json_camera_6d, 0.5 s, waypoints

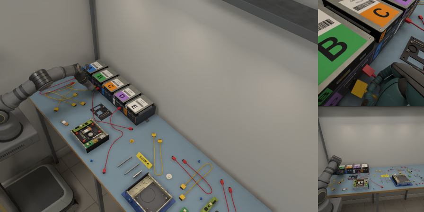R -455 -118 1693, -16 16 97, 66 75 -2, 0, tips 15 33 91, 16 45 93, 5 37 53. Base. Camera 1203, 10 -69 -72
{"arm": {"position": [-0.455, -0.118, 1.693], "rotation": [0.732, -0.643, 0.225, 0.663, 0.748, -0.020], "gripper": 0.000, "thumb": [0.015, 0.033, 0.091], "index": [0.016, 0.045, 0.093], "middle": [0.005, 0.037, 0.053]}, "base": [0.000, 0.000, 0.000]}

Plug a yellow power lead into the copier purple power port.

{"arm": {"position": [-0.455, -0.124, 1.696], "rotation": [0.864, -0.493, 0.103, 0.503, 0.854, -0.133], "gripper": 0.000, "thumb": [0.016, 0.044, 0.086], "index": [0.018, 0.036, 0.087], "middle": [0.005, 0.038, 0.053]}, "base": [0.000, 0.000, 0.000]}
